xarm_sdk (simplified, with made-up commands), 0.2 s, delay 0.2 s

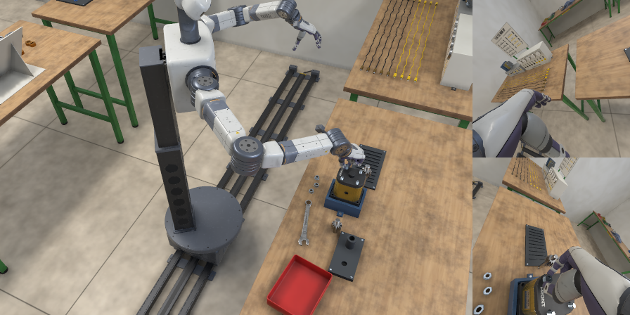R 567 -450 184, 0 0 -100, 92 39 0, 4, tips 15 34 124, 16 61 125, 7 45 63, -10 43 56, -22 42 51. L 591 205 297, 0 0 -100, -100 0 0, 96, tips 15 12 123, 21 -106 124, 4 -106 125, -13 -107 122, -28 -104 102. Base. Camera 9 -1438 1372, 9 68 -73, 99 -17 -3
right.set_servo_cartesian([567.5, -450.1, 183.8, -179.8, -0.1, 112.7])
right.set_gripper_position(33)
right.move_thumb(15.5, 33.9, 123.8)
right.move_index(15.7, 60.6, 125.4)
right.move_middle(6.7, 44.6, 63.0)
right.move_ring(-10.0, 43.0, 55.9)
right.move_little(-21.6, 41.5, 51.3)
left.set_servo_cartesian([590.7, 204.7, 297.4, 180.0, 0.0, -90.0])
left.set_gripper_position(850)
left.move_thumb(15.0, 12.0, 123.1)
left.move_index(21.1, -105.6, 124.2)
left.move_middle(4.0, -106.2, 125.3)
left.move_ring(-12.6, -106.9, 121.5)
left.move_little(-28.2, -104.4, 102.2)
base.move(0.0, 0.0, 0.0)

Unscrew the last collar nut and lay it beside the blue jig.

right.set_servo_cartesian([568.4, -449.5, 186.3, -179.6, 0.1, 155.6])
right.set_gripper_position(0)
right.move_thumb(16.1, 47.3, 119.2)
right.move_index(18.0, 47.0, 120.8)
right.move_middle(6.6, 44.7, 62.9)
right.move_ring(-10.2, 43.3, 55.6)
right.move_little(-21.1, 41.5, 51.4)
left.set_servo_cartesian([590.4, 205.1, 297.6, 180.0, 0.0, -90.0])
base.move(0.0, -0.1, 0.0)
